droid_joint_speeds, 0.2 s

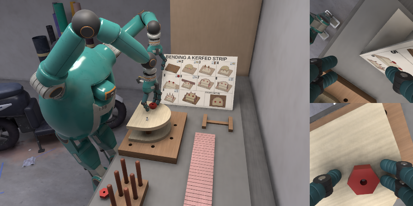R joints 158 27 -130 104 -29 45 162, 392 30 156, -2 4 -100, 20 98 3, 50, tips 0 -35 145, 12 32 146, -12 32 146. L joints 150 105 -111 139 -64 89 105, 300 291 226, 0 1 -100, 69 72 0, 62, tips 0 40 146, 12 -39 147, -12 -39 147. Torso joints 441. Base. Camera 815 -774 739, -38 76 -53, 91 42 -6

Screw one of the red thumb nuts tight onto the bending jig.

[0.09, 0.04, 0.04, -0.05, 0.06, 0.18, -0.02, 0.60, 0.000, 0.014, 0.005, 0.000, 0.000, 0.000, 0.000, 0.000, 0.000, 0.00, 0.01, 0.00, 0.01, 0.00, 0.00, 0.00, 0.51, 0.000, 0.000, 0.000, 0.000, 0.000, 0.000, 0.000, 0.000, 0.000, 0.000, 0.000, 0.000, 0.00]
